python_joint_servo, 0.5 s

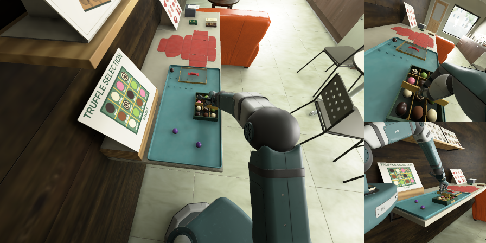R joints -58 53 82 5 30, 411 608 93, -20 26 -95, 83 56 -2, 0, tips 15 42 125, 16 53 126, 6 45 63. Torso joints 710. Base. Head 55 58. Camera -20 230 797, 30 43 -85, 82 -57 0
arm.servo_j([-1.005, 0.930, 1.440, 0.079, 0.530])
arm.gripper.move(0.000)
arm.move_thumb(0.015, 0.042, 0.125)
arm.move_index(0.016, 0.053, 0.126)
arm.move_middle(0.006, 0.045, 0.063)
torso.move(0.710)
base.move(0.000, 0.000, 0.000)
head.move(0.959, 1.014)

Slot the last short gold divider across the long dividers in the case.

arm.servo_j([-1.010, 0.939, 1.517, -0.101, 0.361])
arm.move_thumb(0.018, 0.055, 0.120)
arm.move_index(0.018, 0.040, 0.121)
head.move(0.957, 1.014)
